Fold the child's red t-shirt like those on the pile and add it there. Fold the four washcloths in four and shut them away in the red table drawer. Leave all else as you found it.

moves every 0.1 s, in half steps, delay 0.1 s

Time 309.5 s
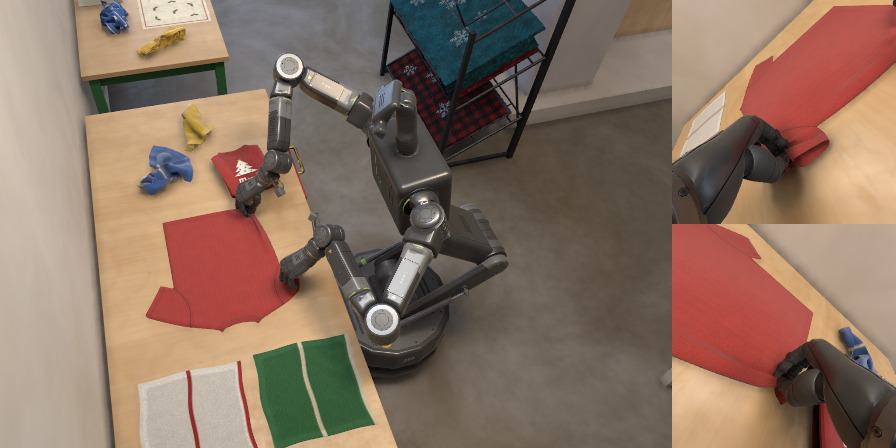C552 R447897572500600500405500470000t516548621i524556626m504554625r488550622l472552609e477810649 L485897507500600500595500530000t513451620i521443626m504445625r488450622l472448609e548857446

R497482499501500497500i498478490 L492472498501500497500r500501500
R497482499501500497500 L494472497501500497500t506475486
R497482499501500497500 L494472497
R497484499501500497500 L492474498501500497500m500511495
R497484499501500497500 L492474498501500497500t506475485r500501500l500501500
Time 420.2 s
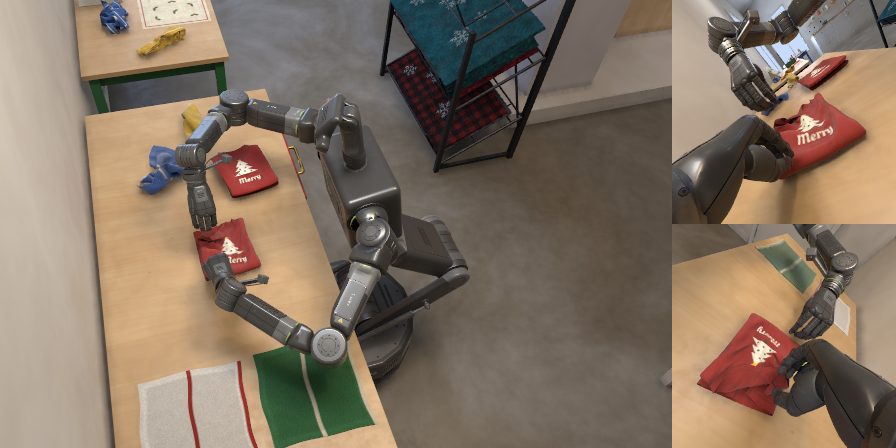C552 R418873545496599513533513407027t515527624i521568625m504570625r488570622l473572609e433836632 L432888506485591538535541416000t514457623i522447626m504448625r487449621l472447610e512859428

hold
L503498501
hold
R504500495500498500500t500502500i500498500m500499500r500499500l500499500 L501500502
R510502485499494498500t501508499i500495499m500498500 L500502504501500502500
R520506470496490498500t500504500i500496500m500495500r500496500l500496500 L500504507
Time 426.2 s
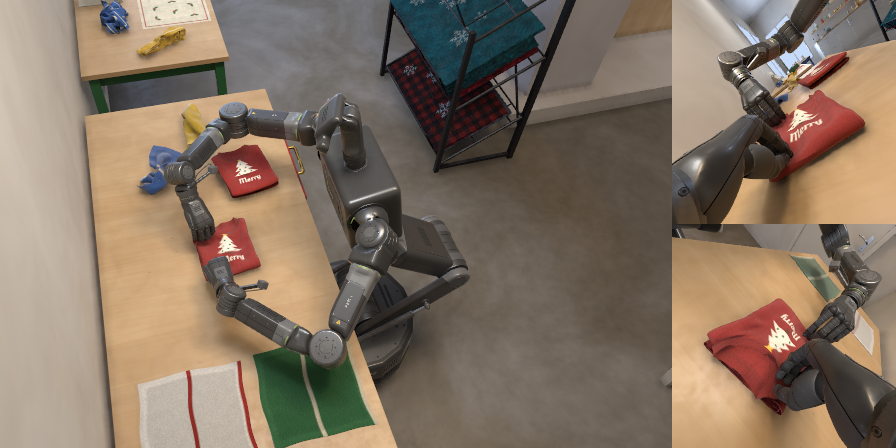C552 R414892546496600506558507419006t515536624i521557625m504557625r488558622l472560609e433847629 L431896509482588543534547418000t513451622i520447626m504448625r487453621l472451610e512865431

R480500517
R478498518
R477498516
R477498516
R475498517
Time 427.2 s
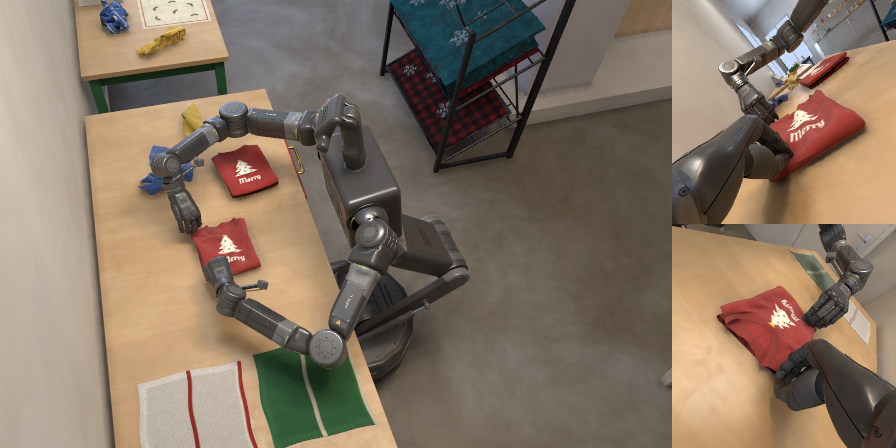C552 R402893554496600506558507419007t515536624i521558625m504558625r488558622l472560609e433846630 L431896509482588543534547418000t513451622i520447626m504448625r487453621l472451610e512865431

R488482516t500497500i500503500m500503500r500503500l500503500 L503480498491494496500t503496498i500507497m500502499r500494501l500496500
R493472516 L505468497488494495500t502514502i501492500m500493500r500491500l500489500
R494466517500502500500i500501500 L505460497488494495500t502509502i502500499m500498500r500494500l500494500
R495462519498508501500t500496500i500503500m500504500r500504500l500503500 L507456496486488492500t501513502i500494499m500493500r500492500l500494500
R497462523497516499500t500497500m500503500r500503500 L509454495485484490500t500506501i500498500m500497500r500495500l500496500
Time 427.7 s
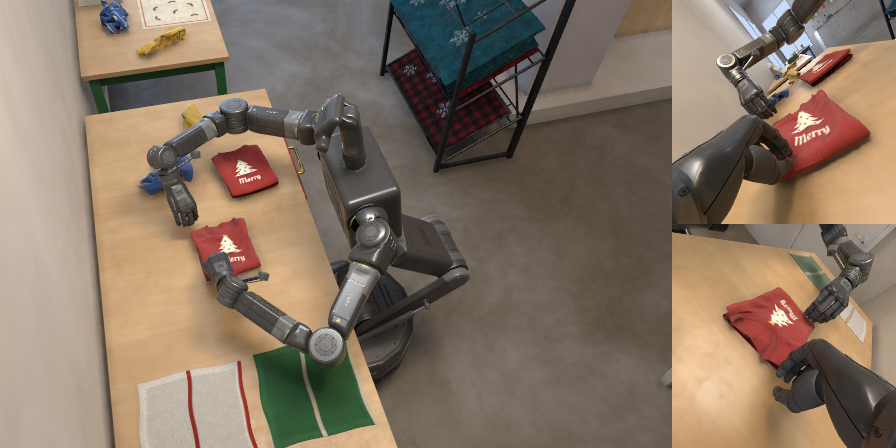C552 R400886558496600505556507418014t515532624i521561626m504561625r488562622l472564610e434844632 L432889508484593534541537417003t515462624i521444625m504444625r487444622l472442610e511857428

R502462527497526499500t500494500i500506500m500506500r500506500l500506500 L515452494481478488500t500509500i500492500m500492500r500491500l501493500e495436487
R504460527496532498500t501498500i500502500m500502500r500502500l500502500 L518452492479476484500t500503500i500498500m500497500r500497500l500496500
R509456532495534499500t501494500i500506500m500506500r500506500l500506500 L524450486478474483500t500507500i500493500m500493500r500493500l500492500
R515454533495534499500t500498500i500502500m500502500r500502500l500502500 L528448484478474483500t500503500i500498500m500497500r500498500l500496500
R518454536496534498500t500493500i500507500m500507500r500507500l501507500e529480557 L531446482477472484500t500508500i500492500m500493500r500492500l500492500
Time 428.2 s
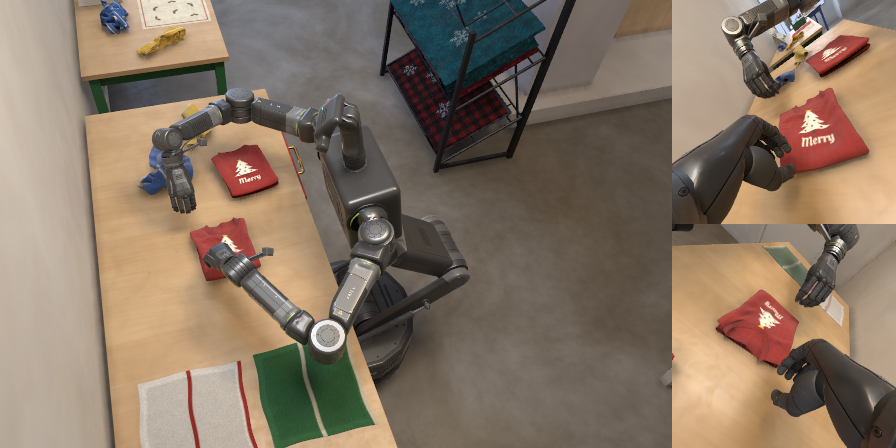C552 R400878564498600503537503407026t515526624i521567625m504568625r488568622l472570610e437842641 L436879505490598517558519421019t515470624i521436625m504436625r487436622l472434610e511845426

R519452537496534498500t500498500i500502500m500501500r500501500l501502500 L535446480478472485500t500503500i500498500m500498500r500497500l500498500
R519458533496528498500t500494500i500506500m500505500r500505500l500506500 L531452482483478487500t500507500i500493500m500493500r500493500l500493500
R515468526497520499500 L524464486487484489500t500506500i500494500m500493500r500494500l500494500
R510482513497512499500i500503500 L514478492
L505490497496496498500
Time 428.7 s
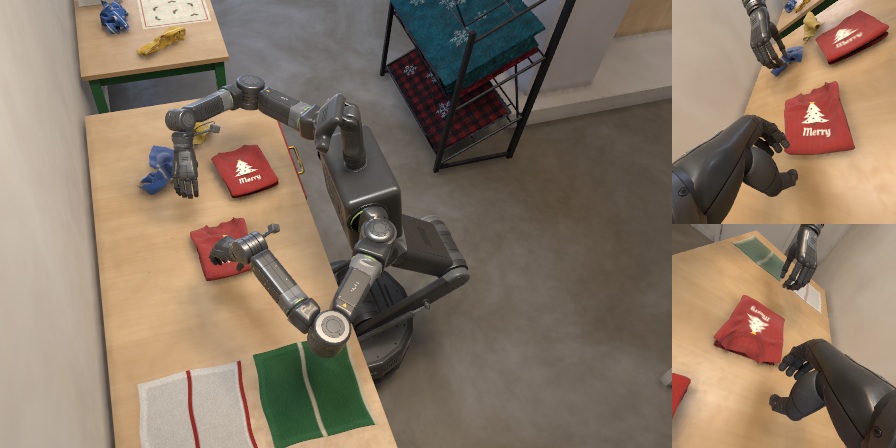C552 R404868572500600500513500401039t515520624i521574625m504574626r488574622l472577610e445837654 L443868500500600500574500432038t515479624i521427625m504426625r487426622l472424610e511833425

hold
hold
hold
B499497500
B497488500
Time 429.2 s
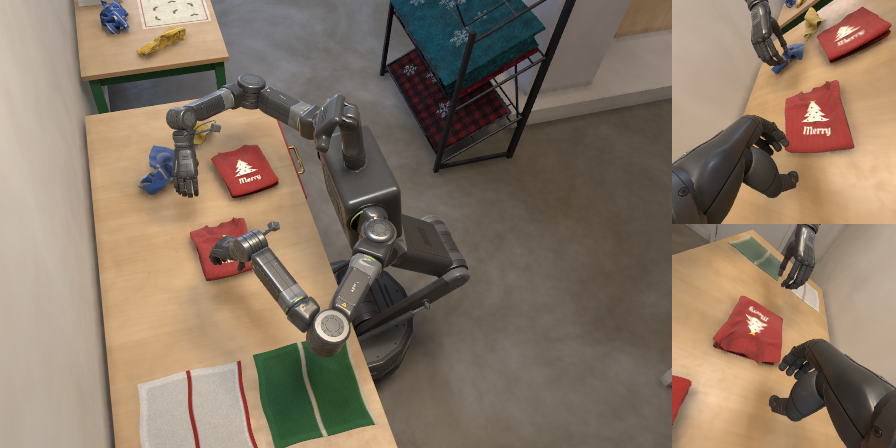C552 R405868572500600500513500401040t515519624i521574625m504574626r488574622l472577610e445838655 L443868500500600500574500433039t515480624i521426625m504425625r487425622l472424610e511832426

R501498502 B494476500
B490463499
B487453499
B485444499
B484439499
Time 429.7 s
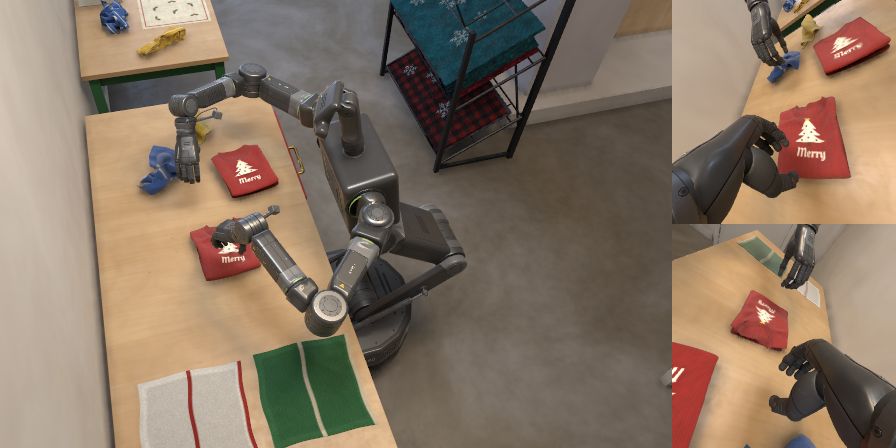C552 R404868594500600500512500401040t515519624i521574625m504574626r488575622l472577610e444838676 L442868522500600500574500432039t515480624i521426625m504425625r487425622l472424610e509832447

B483437498
B483438498
B484442499
B486449499
B488458499
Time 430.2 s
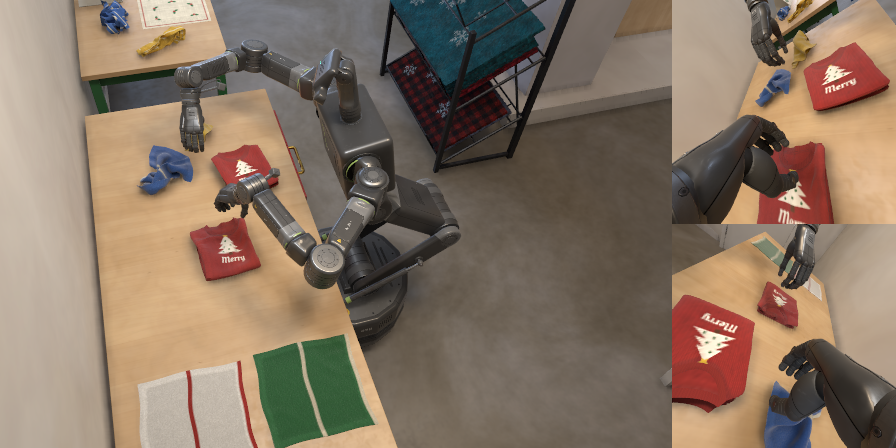C552 R402868627500600499512499401040t515519624i521574625m504574626r488574622l472577610e443838709 L440868555500600499573500432039t515480624i521426625m504425625r487425622l472424610e508833479

B491469499
B495481500
hold
hold
hold
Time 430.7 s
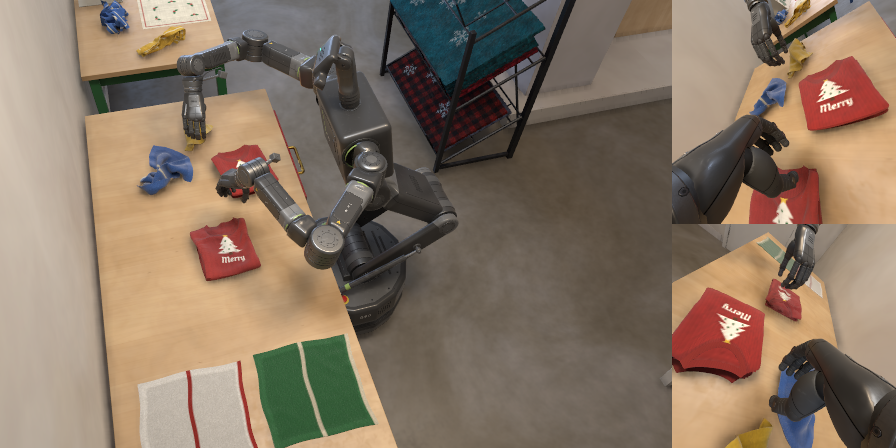C552 R402868636500600500512500401040t515519624i521574625m504574626r488574622l472577610e443837718 L440868564500600500573500432039t515480624i521426625m504425625r487425622l472424610e508833489

hold
hold
hold
hold
hold
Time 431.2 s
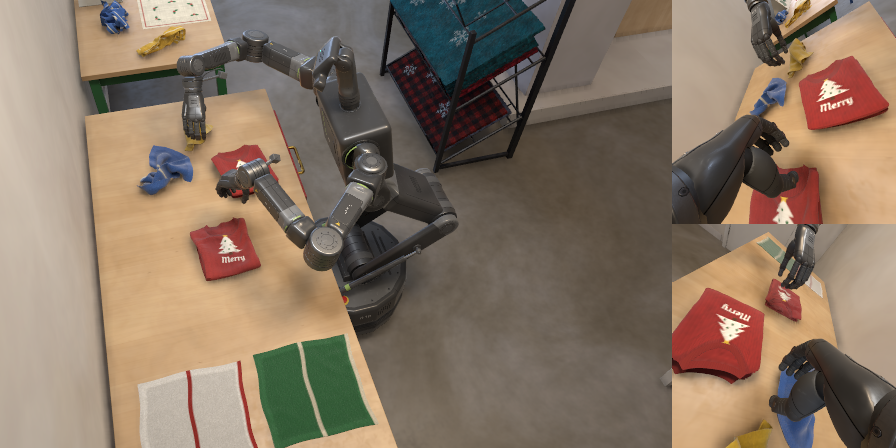C552 R402868636500600500512500401040t515519624i521574625m504574626r488574622l472577610e443838718 L440868564500600500573500432039t515480624i521426625m504425625r487425622l472424610e507833489

R504500484m500501500r500501500 L502500496500502500500t500501500i500499500r500499500l500499500
R508500465500498500500t500498500i500502500m500502500r500502500l500501500 L501502495500504500500t500502500i500498500m500499500r500498500l500498500
R511504443500494500500 L502504492500506500500
R510504427500494500500t500498500i500502500m500502500r500502500l500502500 L503506489500510500500t501503500i500498500m500498500r500498500l500498500
R512506417500494500500 L505508488500510500500
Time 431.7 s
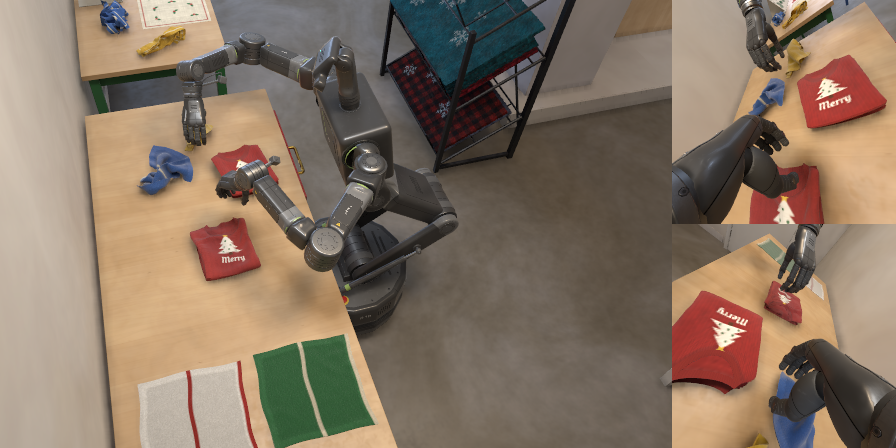C552 R403869629500600500514500401043t515518624i521576625m504576626r488576622l472578610e441838715 L440869563500600500571500430042t514482624i521424625m504424625r487424622l472422610e508833489

R513506416498494501500t500498500i500502500m500502500r500502500l500502500 L502508487501510502500t500502500i500498500m500498500r500498500l500498499
R514506418498492501500e473498442 L503506489501510502500
R513506419498492501500t500498500i500502500m500502500r500502500l501502500e474496439 L503506489500510500500t500502500i500498500m500498500r500498500l500497500
R513504419498494501500t500498500r500502500 L503506489500510500500
R513508419498494501500t500498500i500502500m500502500r500502500l500502500 L503508489500510500500t500503500i500498500m500498500r500498500l500498500
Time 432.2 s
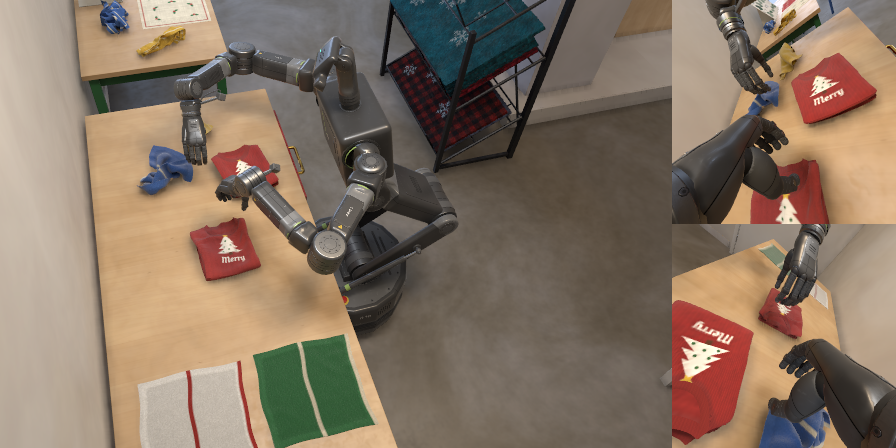C552 R406871606501600499520499402048t515515624i521578625m504579626r488579622l473581610e432838697 L440871560500600500564500423048t515485624i521422625m504421625r487421622l472418609e510835488

R513504419498494501500t500498500r500502500 L502506487500512500500
R513506419500494500500t500498500i500502500m500502500r500502500l500502500 L503506489500512500500t500502500i500498500m500498500r500498500l500498500
R513506419500494500500i500502500 L503506489500510500500
R513506419498494501500t501498500i500502500m500502500r500502500l500502499e489498425 L503506489500510500500t500502500i500497500m500498500r501498500l501498500
R514506420498494501500i500502500e492496426 L503506489500510500500i500498500
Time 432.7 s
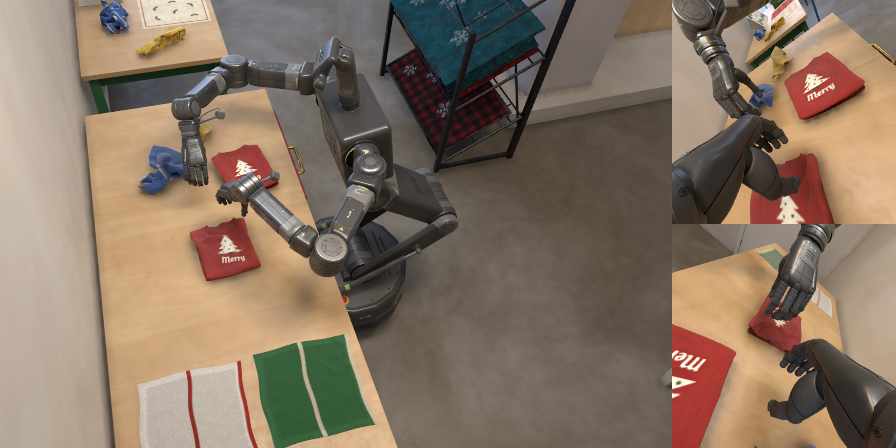C552 R408873588501600499525499403053t514513624i521581625m504581626r488581622l472583610e428839683 L440873557500600500557500418053t515487624i521419625m504419625r487419622l472416609e511837487

R514504420498492501500t500498500i500502500m500502500r500502500l500502500e495498424 L502506492500510500500t500502500i500498500m500498500r500498500l500498500
R514506420497492499500t500498500r500502500l500502500e498504418 L501508490500510500500t500502500r500498500
R511506420497494499500t500497500i500502500m500502500r500502500l500502500e504500419 L501508490500510500500t500502500i500498500m500498500r500498500l500498500
R512506421498494501500m500502500r500502500 L503508489500510500500t500502500m500498500r500498500
R514506420498494501500t500498500i500502500m500502500r500502500l500502500 L504506491500510500500t500502500i500498500m500498500r500498500l500499500
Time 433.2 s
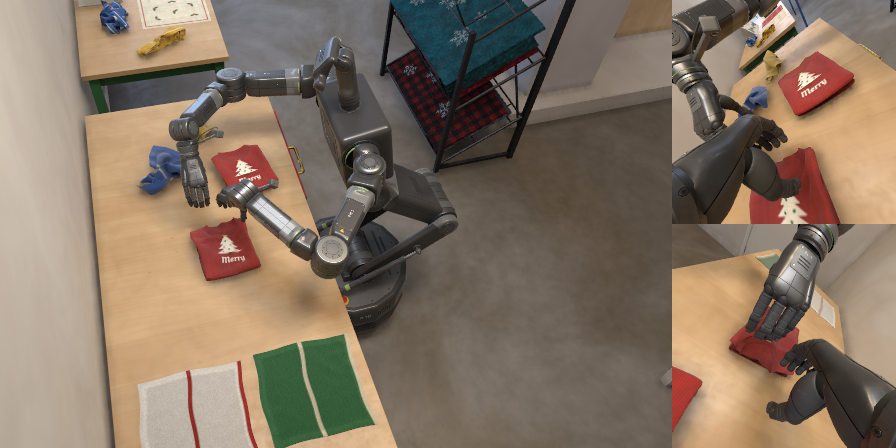C552 R411875567501600498531498405058t515510624i521583625m504583626r487584622l472586609e427839664 L440876554500600500550500413058t515490624i521417625m504417625r488416622l472413609e512838487

R514506420498494501500t500498500m500502500 L502506492500510500500i500498500m500498500r500498500l500499500
R514506420498494501500t500498500i500502500m500502500r500502500l500502500 L502506492500510500500t500502500m500498500r500498500l500499500
R512506421498494501500t500498500m500502500l501501500e527492408 L502506492500512500500i500498500l500499500
R513506423498494501500t500498500i500502500m500502500r500502500e532480405 L501506490500510500500t500502500m500498500r500498500l500499500
R509502437498494501500l500501500e535482417 L502504492500508500500l500499500
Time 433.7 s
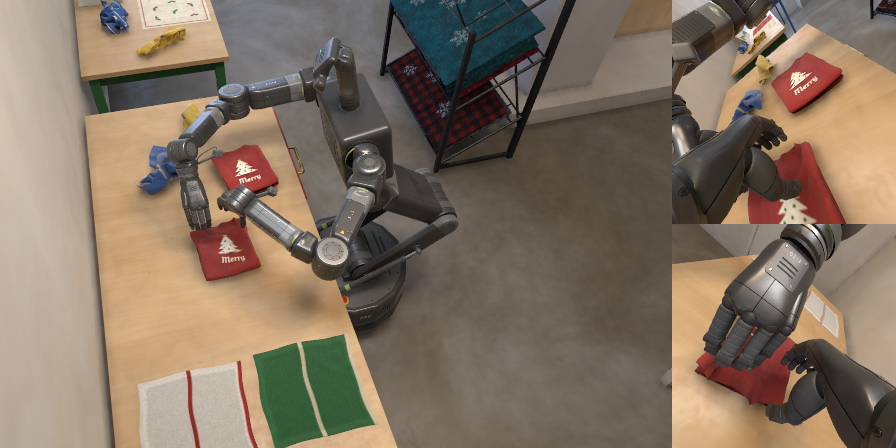C552 R414877547502600498536497407064t515507624i521586625m504586626r487587622l472589609e432838642 L441878551500600501541501409063t515492624i521414625m504414625r488413622l472411609e512840487

R508500454e532490435 L502502496500506500500
R505500476e519498461 L502500499
hold
hold
hold
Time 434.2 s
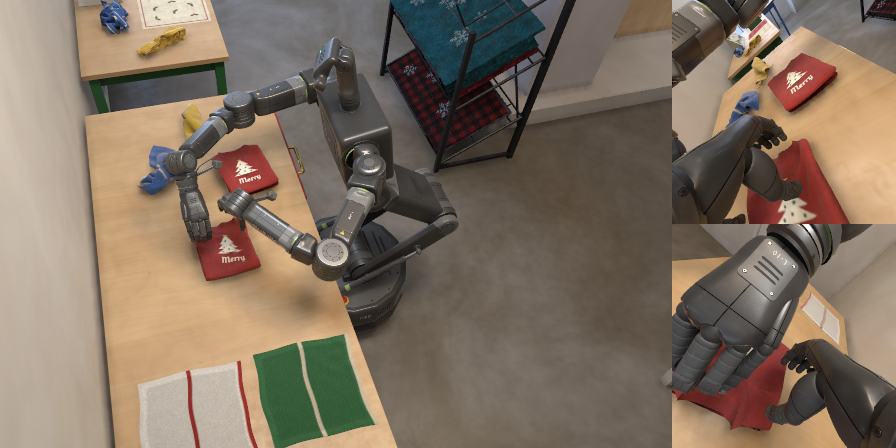C552 R415878538501600497538497408066t515506624i521587625m504587626r487588622l472590609e438836630 L441879550500600501538501408065t515493624i521413625m504413625r488412622l472410609e512840487

hold
hold
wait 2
R503496505
hold
hold
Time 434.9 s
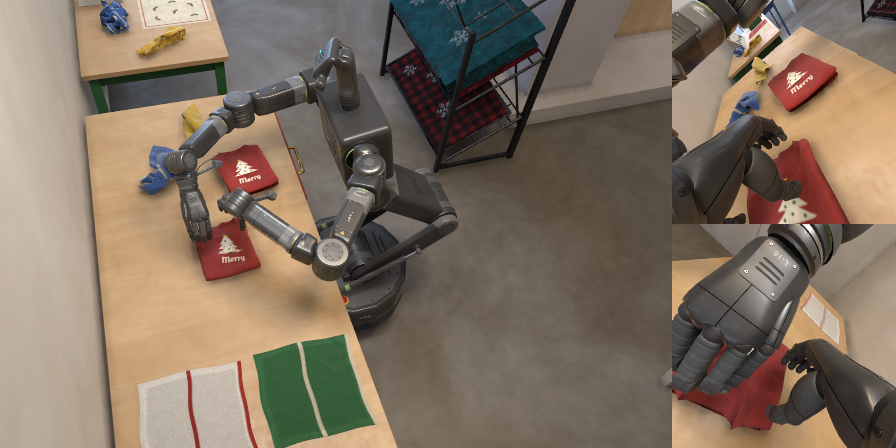C552 R415878539501600497538497408066t515506624i521587625m504587626r487588622l472590609e437836630 L441879550500600501538501408065t515493624i521413625m504413625r488412622l472410609e513840487

R499498503
hold
R501502502 L501502502
R504510502 L501510502
R503522501 L500524500
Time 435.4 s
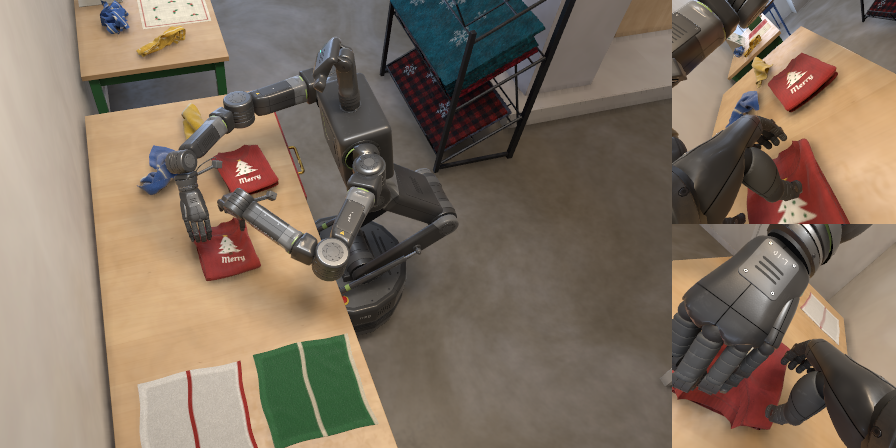C552 R415879539501600497538497408066t515506624i521587625m504587626r487588622l472590609e437836630 L441880550500600501538501408065t515493624i521413625m504413625r488412622l472410609e513841487

R501534502 L499534498
R500542500 L499542498
R500544500 L499544498
R502538499 L498540501
R503530501 L500530500
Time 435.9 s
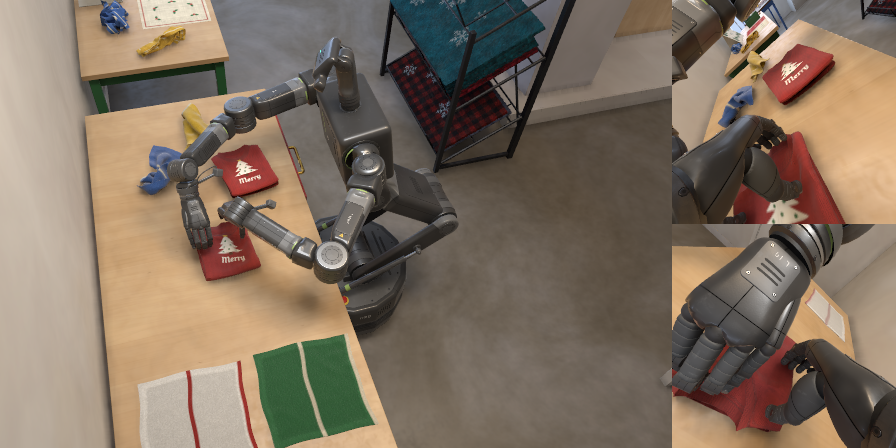C552 R415889538501600497538497408066t515506624i521587625m504587626r487588622l472590609e438842629 L440890549500600501538501408065t515493624i521413625m504413625r488412622l472410609e513845487

R502518503 L501518502
R502508503
hold
hold
hold
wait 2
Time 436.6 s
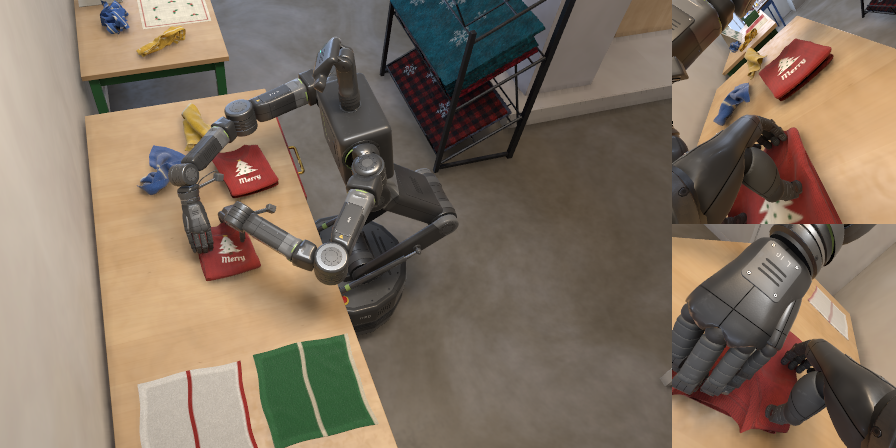C552 R415892538501600497538497408066t515506624i521587625m504587626r487588622l472590609e439844629 L440892549500600501538501408065t515493624i521413625m504413625r488412622l472410609e513846487

hold
L500496504
hold
hold
L501498502
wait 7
R502500503 L501500502
R502502503 L501504502e500498500
R502506503 L501508502e500498500
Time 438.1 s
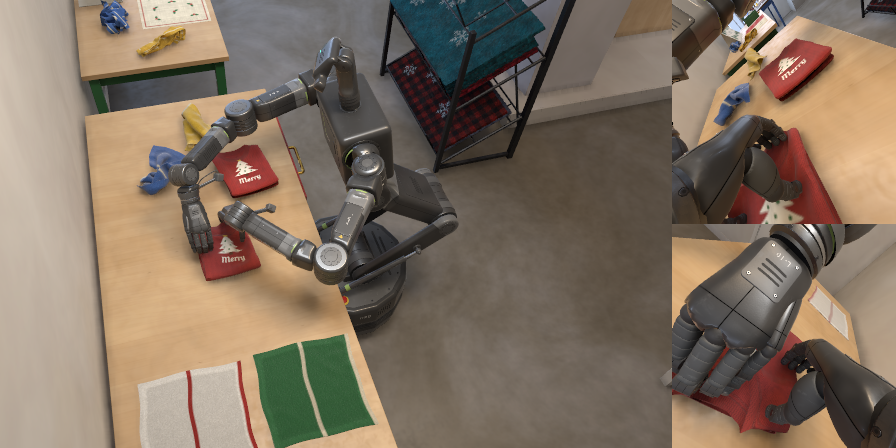C552 R415892538501600497538497408066t515506624i521587625m504587626r487588622l472590609e439844629 L440893549500600501538501408065t515493624i521413625m504413625r488412622l472410609e513846487

R501510502 L501508502
R501512502 L501510502
R501510502 L501512502
R502508503 L501510502
R502508503 L502506503
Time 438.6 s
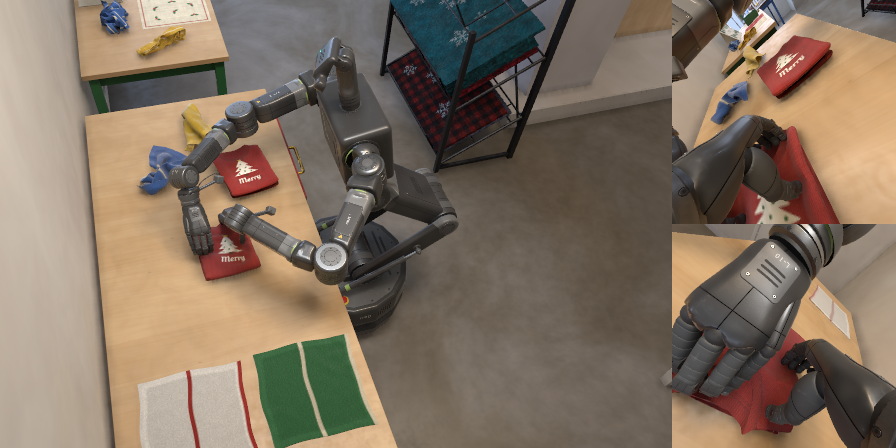C552 R415894538501600497538497408066t515506624i521587625m504587625r487588622l472590609e439845628 L440895549500600501538501408065t515493624i521413625m504413625r488412622l472410609e513846487

Rm501500500 L501502502
Ri499500500
L501500502t501501500
Li500499500
hold
Rt500505500i500498500m500499500r500495500l500495500 L501500502t500496500i500502500m500501500r500505500l500505500
Rt501517499i500492500m500496500r500494500l500494500 Lt501488500i500507500m500503500r500507500l500506500
Rt502528496i500485499m500492499l500495500 Lt501480499i500511500m500505500l500505500
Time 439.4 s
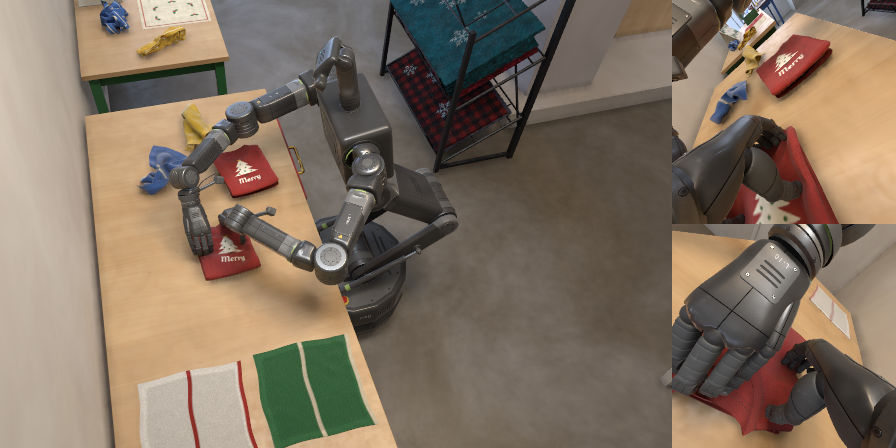C552 R415895538501600496538496408065t515507624i521587625m504587625r487587622l472588609e439846628 L440896549500600501538501408065t515493624i521413625m504413625r488413622l472412610e513847487

Rt502526496i500484499m500490500r500495500l500496500 Lt501480498i500511500m500506500r500504500l500503500
Ri500487499m500490500r500492500l500492500 Lt501480496i499512499m500508499r500505500l500505500
Rt500503500i500492499m500491500r500489500l500489500 L502502503t500490498m500508499r500508500l500508500
Rt499498501i500496499m500495500r500493500l500493500 Lt500496500m500505500r500506500l500505500
Rt499490502i500502500m500500501r500499500l500501500 Lt500506502i500499501m500500501r500501500l501500500
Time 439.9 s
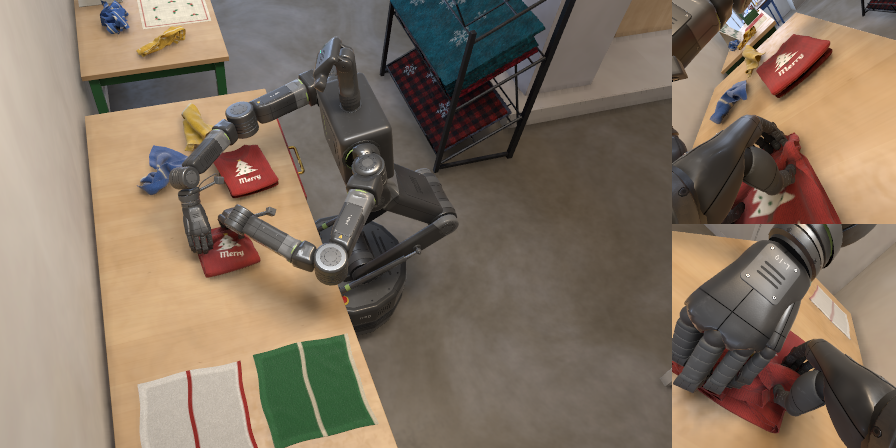C552 R415895538501600496538496408023t517535621i521570625m504575624r487575622l472576609e439846628 L440896549500600501538501408030t516470622i520427625m504423624r488423622l472422609e513847487

Rt498484502i500508501m500504501r500506500l500507500 Lt500513502i501494501m500497501r500496500l500495500
Rt499483502i500509501m500505501r500508500l500508500 Lt499515502i501493501m500496501r500495500l500495500
Rt499488501i500509501m500505501 Lt499514501i501493500r500496500
Ri500507501m500504501 Lt500511501i500495500
Ri501506501m500504501 Lt500509500i500496500
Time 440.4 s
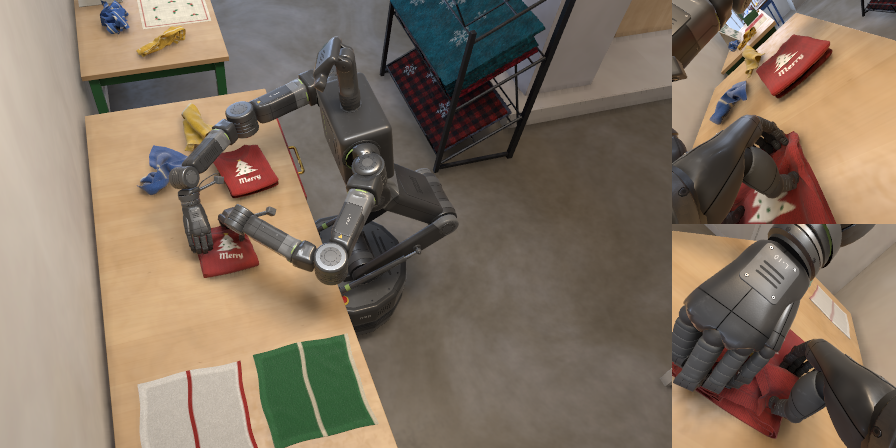C552 R415895538501600496538496408047t515515624i521578625m504578625r487580622l472582609e439846628 L440896550500600501538501408048t515484624i521421625m504421625r488421622l472419609e513847487

hold
Rt500504500i500499500m500500501r500495500l500495500 Lt500496500i500501500m500501500r500505500l500504500
Rt501511499i500494499m500497500r500494500l500494500 L500502500501500502500t501483498i500508499m500504499r500506500l500505500
Rt502523496i500488498m500494499 Lt502470494i499515498m500508498
R502502503t503533490i499481496m500491498r500496500l500497500 Lt504460487i499521496m501511497l500503500
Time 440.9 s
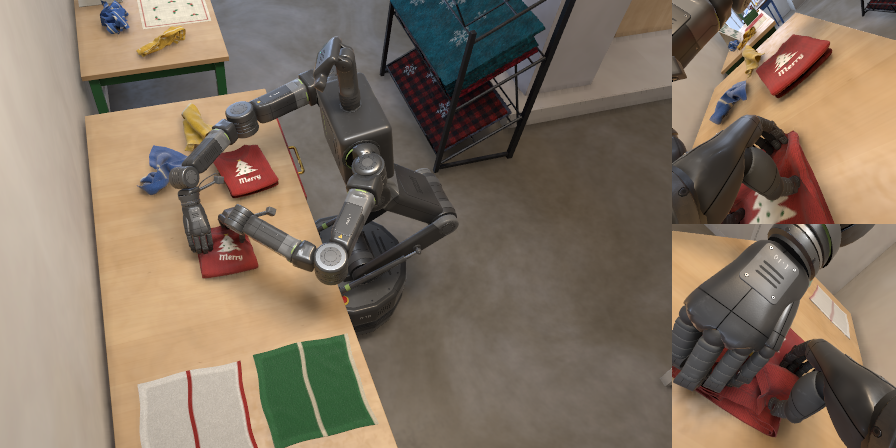C552 R415895538501600496538496408041t515521624i521577625m504577625r487575622l472577609e439846628 L440896549499600501538501408042t515480624i521424625m504423625r488425622l472423609e513847487

Rt503533488i499480496m500489498r500496500l500496500 Lt504468488i499519496m501511498r500504500l500505500
Rt502519493m500490499r500494500l500494500 L502500503t502483494i500514497m500509499r500507500l500507500
R500502504500500500500t500507498i500490498r500493500l501493500 Lt501492499i500512498r500507500l500507500
Rt500502501i500492499m500495500r500493500l501493500 Lt501497500i500509498m500504500r500506500l500506500
R500502504t499500501i500494499r500495500 L503502501502500499500t501498500i500508499m500504500r500505500l500505500
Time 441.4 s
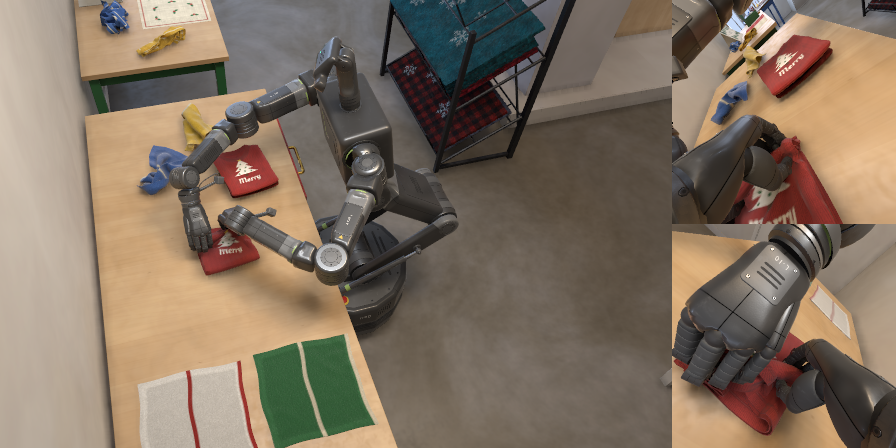C552 R415895538501600496538496408009t517543619i520565624m504568624r487567622l472569609e439846628 L440896549499600502538502408012t516460620i521433624m504433624r488433622l472431610e514847487

Rt499497502i500495500r500496500l500496500 Lt500500501i500506499m500503500r500505500l500504500
Rt499500500m500496500 Lt501496499i500508499m500503500
R500502504500500500500t499500500r500498500l500498500
Rt501509497i500492498m500495500r500498500l500498500 Lt502485495i500512497m500505499l500501500
Rt501515494i500489496m500493498 Lt502480492i500515496m500507498r500502499l500502500
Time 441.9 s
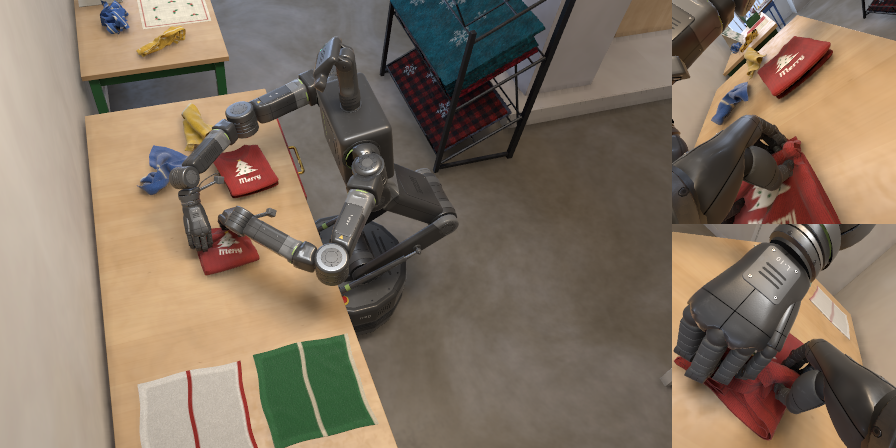C552 R415895538501600496538496408011t516538622i520563625m504566624r487563622l473564609e439846628 L440896549499600503538503408013t516463622i521434625m504435625r488437622l472436610e514847487

Rt503524489i500484494m501491497r500498499 L503502501500500500500t503474488i499518494m500509497
Rt503525487i500482493m501490497l500499500 Lt504473486i499520493m501510496r500503500
Rt503525487r500498500 Lt504473486r500503500l501502500
Rt502525487i499481493r500498500l500498500 Lt504473486i499521492m501510496r500503500
R500502504499500498500m500490497r500497500 L501502502500500500500r500503499
Rt502526486l500498500 Lt504472486m500511496l500501500
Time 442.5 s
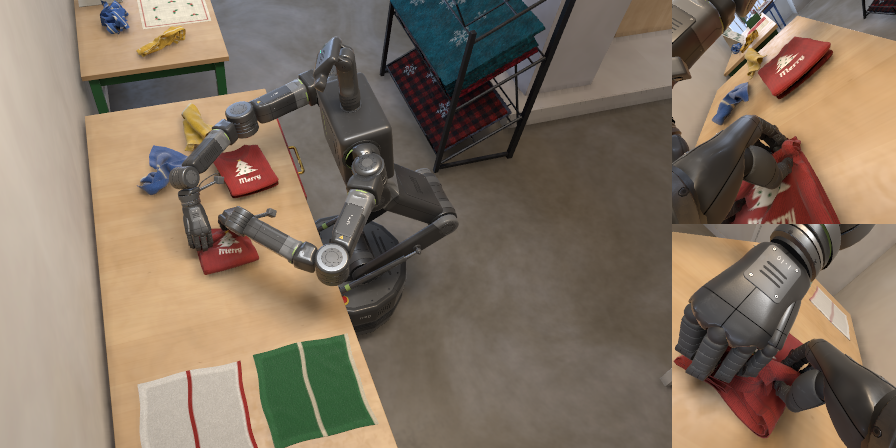C552 R415895538501600496538495408006t518542621i522563625m505564624r487561622l472561609e439846628 L440896549499600503538503408008t516460621i520435625m504437625r487439622l473439610e514847487

Ri498480492m500489496 Li500522492r500503499
Rr500498500 L501502502500500500500l500501500
R500504504 Lt504472485
Ri499479492 Lr500503500l500501500
hold
Ri500479492 L504504502
Rt503527486l500499500
Rr500498499
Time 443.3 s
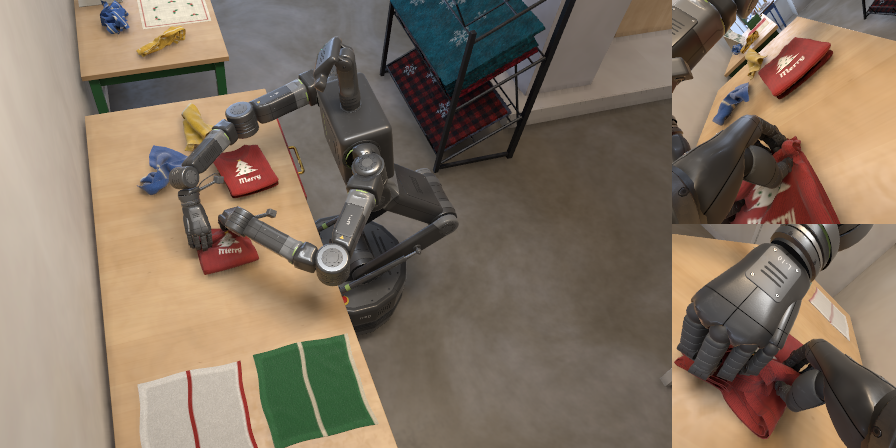C552 R415895538502600495539494408005t517542621i520563625m504563624r487559622l472560609e439846629 L440896549498600503538504408008t516459622i521435625m504437625r487440623l473441610e514847487

hold
Ri500478492m500489496
Rt503527485
Rl500499500 Lm501511496
Rt502528485m501489496r501498500
R500502504 L501502502
R500498504m501488496 L501498502i499523492
R500492504r500497499 L502492503t504471485
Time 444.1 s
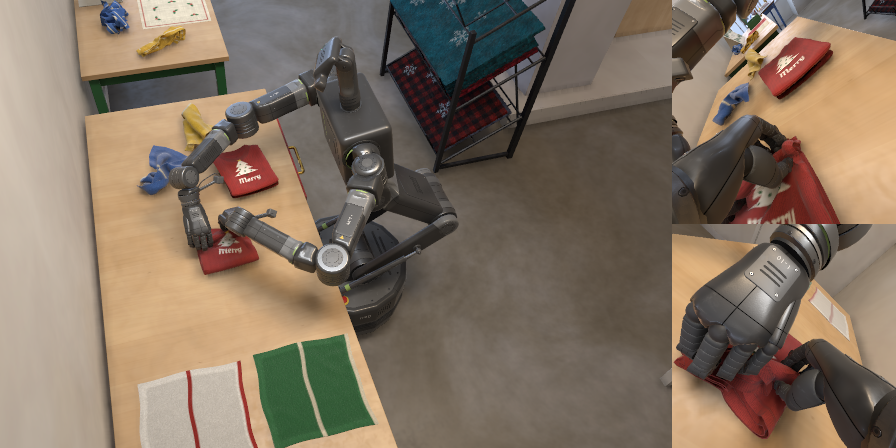C552 R415895538502600495539494408005t518542622i522563626m504562625r488558623l472558609e439846629 L440896549498600503538504408008t516459622i521435625m505437625r487440623l473441610e514847487

R500484504i497478491 L504484502r501503499l500501500
R500476504t502529484l500499500 L504476502m500512495
R500472504i498477491 L501470502t504470484i499524491r501503499
R502472503 L502470503r500503499l500501500
R502472503 L499470503
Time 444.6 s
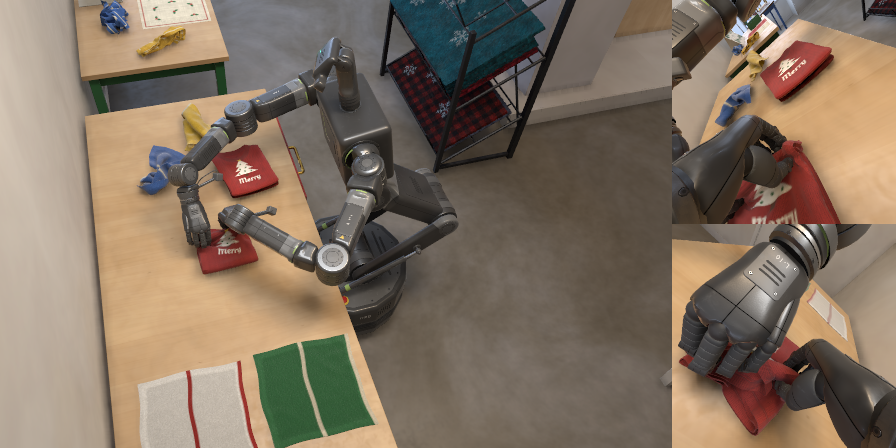C552 R415891538502600495538495408005t517542622i518563626m504561625r487557622l472557609e438844629 L440891549499600503538504408008t516460622i520436626m504438625r488441622l472441610e514846487

R504472502 L501472502m500512495r500503499
R501472502 L501472502
R501474502e501480497 L502472503l500501500
R502476503 L502476503m501512495
R502482503 L502482503
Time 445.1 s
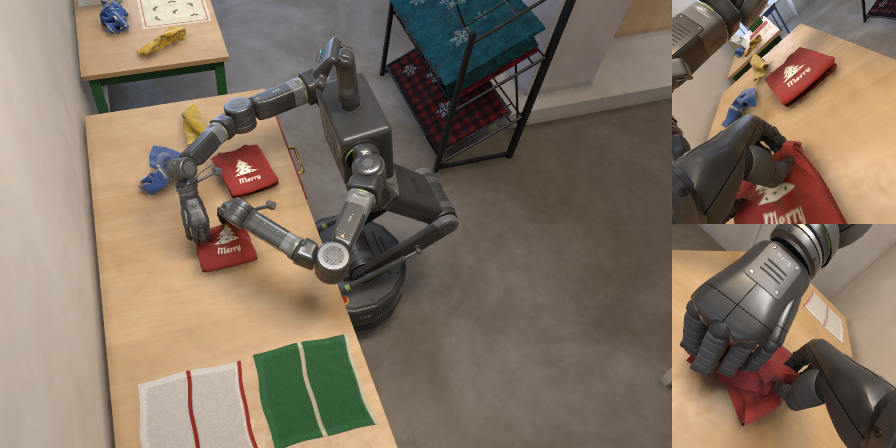C552 R415885538502600495539495408004t517542622i518563626m504561625r487557622l472557609e438840630 L440885549499600503538504408008t516460622i520436626m504438625r487442622l472443610e514844486

Lt504469484
hold
Lm500513495
Li500524490r500503499
Lt504469483i500525490
Ll500501500
Lt504468483m501513494
